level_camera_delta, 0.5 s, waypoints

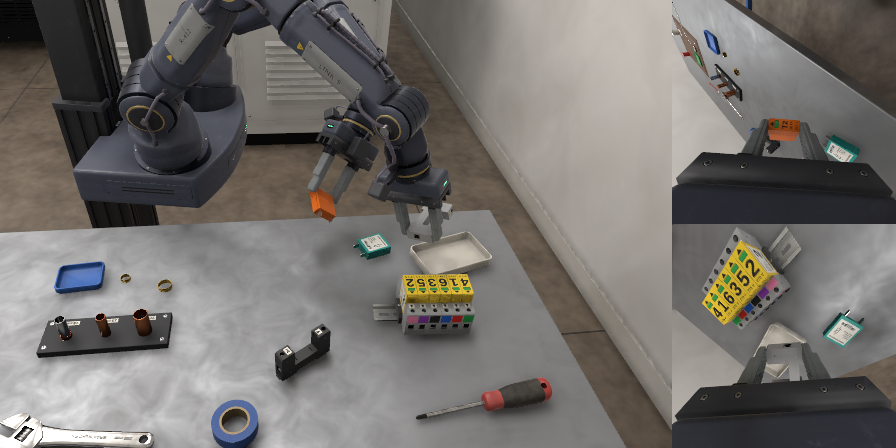R 173 579 702, 28 96 -2, -82 24 52, 49. L 3 573 798, -43 69 -58, 71 66 26, 44. Camera 1525, 3 63 77, 100 -4 0

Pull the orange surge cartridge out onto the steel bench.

R520520511506538516490 L498532491491516458490
